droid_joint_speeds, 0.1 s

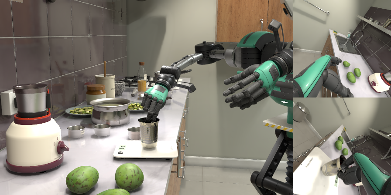R joints 89 103 -97 127 81 -26 -23, 441 -342 1012, 41 -12 -90, 69 69 22, 0, tips 16 39 124, 25 51 126, 8 52 125, -10 43 56, -22 42 51. L joints 52 29 -48 141 13 -100 134, 442 7 1176, 55 -71 -44, -74 -66 15, 96, tips 15 12 123, 21 -106 124, 4 -106 125, -13 -107 122, -28 -104 102. Torso joints 308. Camera 1128 585 1318, -58 -80 -19, -81 59 0

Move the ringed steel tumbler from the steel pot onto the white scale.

[-0.01, 0.00, -0.01, 0.01, -0.05, 0.01, 0.05, 0.99, 0.000, 0.000, 0.000, 0.000, 0.000, 0.000, 0.000, 0.000, 0.000, 0.000, 0.000, 0.000, 0.000, 0.000, 0.000, 0.00, 0.00, 0.00, 0.00, 0.00, 0.00, 0.00, 0.00, 0.000, 0.000, 0.000, 0.000, 0.000, 0.000, 0.000, 0.000, 0.000, 0.000, 0.000, 0.000, 0.000, 0.000, 0.000, 0.000]
